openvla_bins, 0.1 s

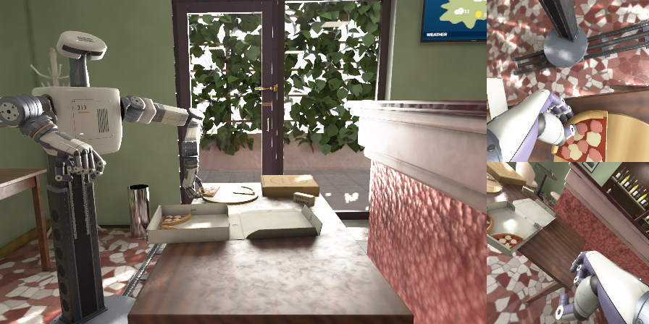R -413 50 849, 9 98 19, 99 -11 6, 28, tips 16 17 107, 16 77 108, 6 44 74, -9 40 66, -21 39 60. L -202 147 1556, 58 70 42, 68 -70 23, 10, tips 15 -35 124, 21 -60 126, 4 -59 124, -12 -55 121, -27 -57 109. Base. Camera 1282, -1 -98 -18

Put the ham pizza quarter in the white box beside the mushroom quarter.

128 128 128 128 128 128 76 128 128 128 128 128 128 128 128 128 128 128 128 128 128 128 127 126 128 128 128 128 0 128 128 128 128 128 128 128 128 128 128 128 128 128 128 128 128 128 128
